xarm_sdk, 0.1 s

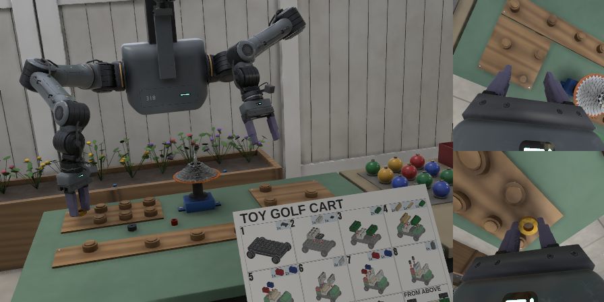R 577 -342 38, 0 0 -100, 79 -62 0, 38. L 557 246 182, 47 12 -88, 26 -97 0, 68. Base. Camera 1991 -170 581, -94 19 -28, 21 97 -6
right.set_servo_cartesian([577.1, -341.6, 38.5, 179.8, 0.0, 51.9])
right.set_gripper_position(341)
left.set_servo_cartesian([556.6, 245.9, 182.2, 179.9, -28.9, 15.1])
left.set_gripper_position(616)
base.move(0.0, 0.0, 0.0)

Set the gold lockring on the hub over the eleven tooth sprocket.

right.set_servo_cartesian([577.8, -318.7, 63.5, 179.8, 0.0, 61.0])
right.set_gripper_position(4)
left.set_servo_cartesian([556.7, 246.1, 182.3, 179.9, -28.9, 15.1])
